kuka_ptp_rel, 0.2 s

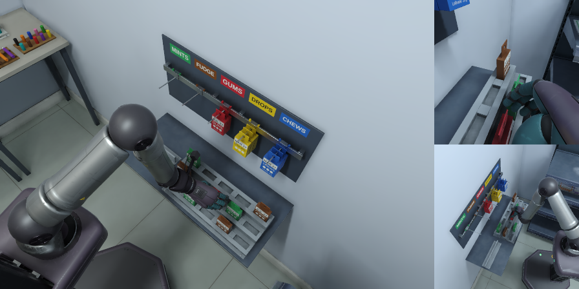R joints 38 53 9 117 48 -45 30, 450 -312 128, 52 -14 -84, -26 -97 0, 67, tips 15 6 124, 22 88 126, 4 88 126, -13 88 122, -28 89 109. Torso joints 793. Base. Camera 6 -471 1144, 52 20 -83, 42 -91 4

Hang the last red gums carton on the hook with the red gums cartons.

PTP_REL {A1 -0.02, A2 2.54, A3 -0.10, A4 -1.12, A5 -1.30, A6 -1.02, A7 1.35}
GRIP(56.7)
SET_thumb({thumb_x 0.0, thumb_y 2.9, thumb_z 0.0})
SET_index({index_x -0.5, index_y -2.1, index_z 0.0})
SET_middle({middle_x 0.0, middle_y -2.4, middle_z 0.0})
SET_ring({ring_x 0.0, ring_y -2.6, ring_z 0.0})
SET_little({little_x 0.1, little_y -2.0, little_z 0.0})
